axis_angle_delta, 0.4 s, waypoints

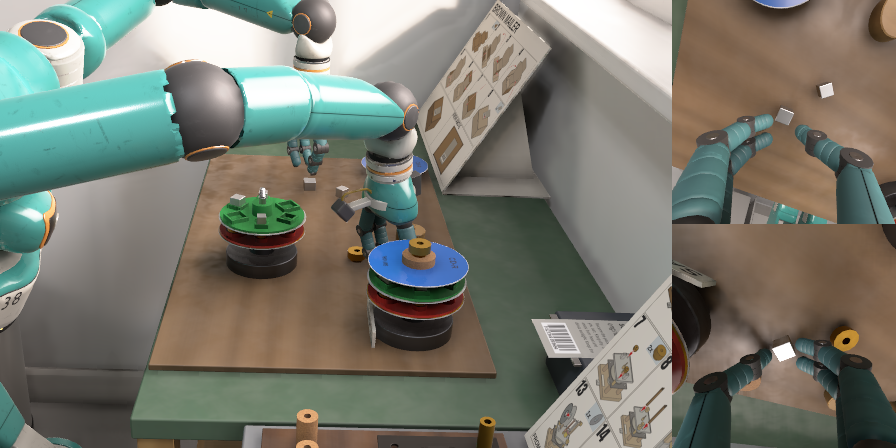R 598 139 29, 9 15 -98, -59 80 7, 26, tips 0 -22 146, 12 21 147, -12 21 146. L 450 432 60, 0 0 -100, 51 -86 0, 24, tips 0 21 146, 12 -20 146, -12 -20 146. Base. Camera 571 -882 567, -5 90 -43, 100 7 5

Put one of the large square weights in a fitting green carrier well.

right position: 0.0 0.0 0.0; gripper: 1.6; thumb: 0.0 0.5 0.0; index: 0.0 -0.5 0.0; middle: 0.0 -0.3 0.0
left gripper: 2.4; thumb: 0.0 0.0 0.0; index: 0.0 0.0 0.0; middle: 0.0 0.1 0.0
base: 0.0 0.0 0.0
